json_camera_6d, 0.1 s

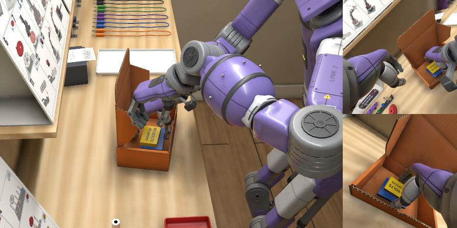R -56 53 1335, -5 78 62, -99 -10 6, 66, tips 15 5 124, 21 86 125, 4 87 126, -12 87 122. L -43 13 1123, -5 78 62, 96 21 -18, 21, tips 15 -29 125, 21 -64 126, 4 -65 125, -13 -65 121. Base. Camera 909, 4 -78 -62
{"right": {"position": [-0.056, 0.053, 1.335], "rotation": [-0.108, 0.615, -0.781, -0.993, -0.104, 0.056], "gripper": 0.066, "thumb": [0.015, 0.005, 0.124], "index": [0.021, 0.086, 0.125], "middle": [0.004, 0.087, 0.126], "ring": [-0.012, 0.087, 0.122]}, "left": {"position": [-0.043, 0.013, 1.123], "rotation": [0.273, -0.589, 0.760, 0.961, 0.209, -0.183], "gripper": 0.021, "thumb": [0.015, -0.029, 0.125], "index": [0.021, -0.064, 0.126], "middle": [0.004, -0.065, 0.125], "ring": [-0.013, -0.065, 0.121]}, "base": [0.000, 0.000, 0.000]}

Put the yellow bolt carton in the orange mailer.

{"right": {"position": [-0.056, 0.053, 1.335], "rotation": [-0.106, 0.614, -0.783, -0.993, -0.102, 0.054], "gripper": 0.064, "thumb": [0.015, 0.008, 0.124], "index": [0.021, 0.086, 0.125], "middle": [0.004, 0.087, 0.126], "ring": [-0.012, 0.087, 0.122]}, "left": {"position": [-0.043, 0.013, 1.123], "rotation": [0.273, -0.589, 0.760, 0.961, 0.209, -0.183], "gripper": 0.021, "thumb": [0.015, -0.029, 0.125], "index": [0.021, -0.064, 0.126], "middle": [0.004, -0.065, 0.126], "ring": [-0.013, -0.066, 0.121]}, "base": [0.000, 0.000, 0.000]}
